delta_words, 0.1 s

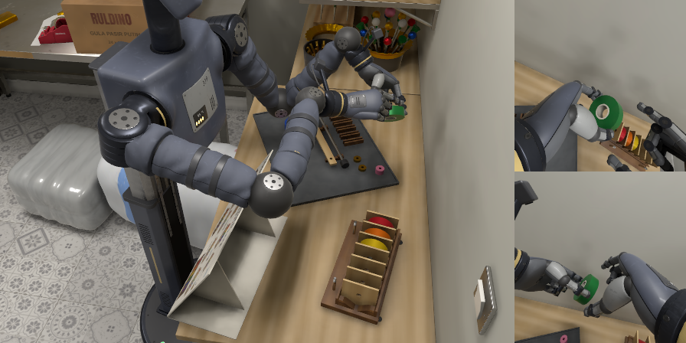R 287 814 1070, 53 70 48, 85 -45 -28, 61, tips 15 -5 124, 15 98 125, 6 44 74, -10 40 66, -22 39 60. L 321 853 1112, 3 55 -84, -88 -38 -27, 72, tips 15 -6 125, 23 -95 128, 7 -90 125, -10 -43 56, -22 -42 51. Base. Camera 1170, -3 69 72, 100 4 0

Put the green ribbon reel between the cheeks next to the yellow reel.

R right 13 down 14 away 9 tipaway 2 cw 1 tipleft 1 open 1t500500500i500500500m500500499r500500500l500500500 L right 0 close 15t500487500i500501500m500511499r500500500l501501501 B500500500
